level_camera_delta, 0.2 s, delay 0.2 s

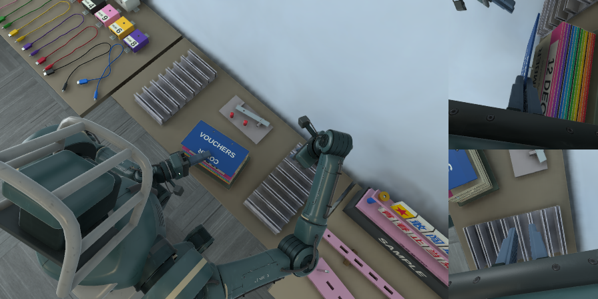R 267 875 289, -19 97 18, 70 0 72, 20. L -20 930 298, 90 11 42, -7 99 -11, 3. Base. Camera 1807, 4 95 32, 100 -4 0

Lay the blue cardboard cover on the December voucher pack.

R500500500 L500512500500500500497 B500500500
